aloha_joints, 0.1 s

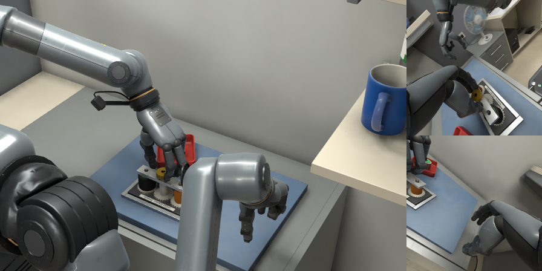R joints -14 32 6 141 25 -87 20, 434 -337 117, 1 0 -100, 100 -6 1, 60, tips 17 9 124, 27 85 125, 6 85 125, -13 40 67. L joints 91 38 -90 96 120 -43 -43, 497 -91 107, 0 1 -100, 24 97 1, 33, tips 17 -22 123, 26 -71 125, 6 -72 124, -13 -41 62. Torso joints 635. Camera -315 -601 885, 72 37 -59, 46 -89 1
[1.581, 0.669, -1.575, 1.683, 2.097, -0.758, -0.756, 0.34, 0.017, -0.022, 0.123, 0.026, -0.071, 0.125, 0.006, -0.072, 0.124, -0.013, -0.041, 0.062, -0.251, 0.556, 0.113, 2.468, 0.443, -1.519, 0.356, 0.62, 0.017, 0.009, 0.124, 0.027, 0.085, 0.125, 0.006, 0.085, 0.125, -0.013, 0.040, 0.067, 0.635]

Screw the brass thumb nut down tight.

[1.678, 0.720, -1.722, 1.815, 1.965, -0.522, -0.402, 0.33, 0.017, -0.023, 0.123, 0.026, -0.071, 0.125, 0.006, -0.071, 0.125, -0.013, -0.040, 0.065, -0.250, 0.556, 0.110, 2.465, 0.441, -1.518, 0.357, 0.62, 0.017, 0.008, 0.124, 0.027, 0.085, 0.125, 0.006, 0.085, 0.125, -0.013, 0.041, 0.066, 0.635]
